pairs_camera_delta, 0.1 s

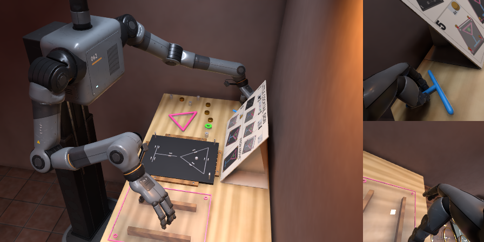R -80 274 1039, -1 80 60, 80 36 -48, 96, tips 17 -13 122, 29 106 123, 6 107 125, -18 107 121. L 346 -55 1755, -3 81 59, -76 -39 51, 6, tips 16 -32 124, 24 -54 125, 6 -55 124, -13 -40 63. Base. Camera 1006, 1 -81 -59

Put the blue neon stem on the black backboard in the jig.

R: position x=+0 y=+0 z=+0 thumb thumb_x=+0 thumb_y=+0 thumb_z=+0 index index_x=+0 index_y=+0 index_z=+0 middle middle_x=+0 middle_y=+0 middle_z=+0 ring ring_x=+0 ring_y=+0 ring_z=+0 | L: position x=+0 y=-23 z=-16 rotation rx=+0.1 ry=+0.0 rz=+0.0 grip=-6 thumb thumb_x=+4 thumb_y=-27 thumb_z=-11 index index_x=-1 index_y=+16 index_z=-7 middle middle_x=+0 middle_y=+12 middle_z=-6 ring ring_x=+0 ring_y=+0 ring_z=-2 | base forward=+0 left=+0 turn_left=+0.0
